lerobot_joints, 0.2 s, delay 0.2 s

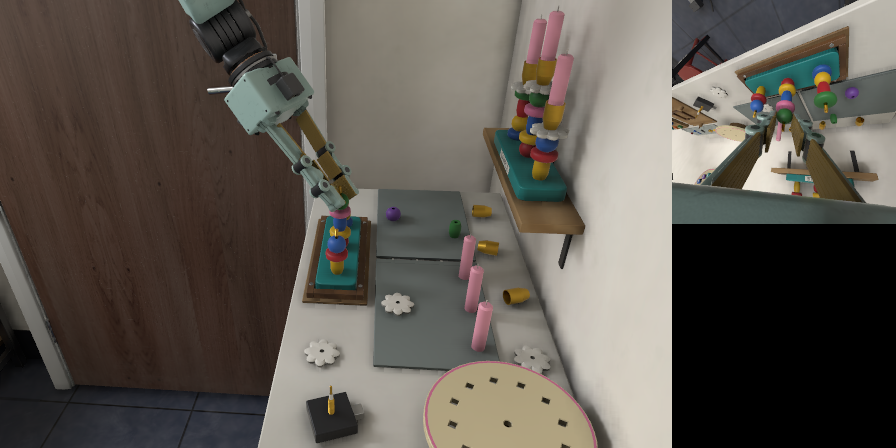R joints -58 51 102 -66 50 143, 646 552 144, 60 -35 -72, 50 87 0, 30. Torso joints 158. Base. Camera 711 -254 599, -7 84 -54, 100 8 -1
{"j1.pos": -58.4, "j2.pos": 50.7, "j3.pos": 102.0, "j4.pos": -65.8, "j5.pos": 49.8, "j6.pos": 143.1, "grip.pos": 17, "t1.pos": 158.3, "forward.pos": 0.0, "left.pos": 0.0, "turn_left.pos": 0.0}

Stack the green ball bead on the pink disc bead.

{"j1.pos": -58.3, "j2.pos": 50.6, "j3.pos": 102.0, "j4.pos": -65.7, "j5.pos": 49.7, "j6.pos": 143.0, "grip.pos": 23, "t1.pos": 158.2, "forward.pos": 0.1, "left.pos": 0.0, "turn_left.pos": 0.0}
